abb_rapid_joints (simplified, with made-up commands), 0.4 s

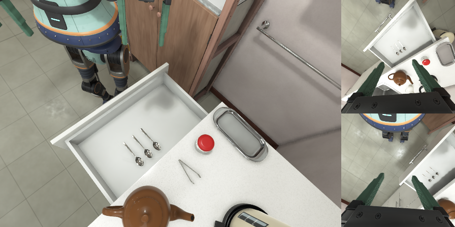R joints 128 0 -90 78 -52 98 -99, 342 62 451, 0 0 -100, 0 100 0, 80. L joints 26 126 2 104 -52 94 -145, 313 423 492, 26 0 -97, -36 93 -9, 80. Torso joints 439. Camera 628 536 804, -40 0 -92, -23 97 10
T_ROB_R: MoveAbsJ [128.3,0.2,-89.5,78.0,-52.4,97.8,-99.3], v10, fine, tool0;
T_ROB_R: g_MoveTo 80.0;
T_ROB_L: MoveAbsJ [26.0,125.6,2.1,104.3,-52.5,94.2,-145.4], v10, fine, tool0;
T_ROB_L: g_MoveTo 80.0;
Set_torso [439.5];

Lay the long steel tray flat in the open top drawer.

T_ROB_L: MoveAbsJ [42.0,120.4,-18.3,98.4,-64.9,89.8,-144.3], v300, fine, tool0;
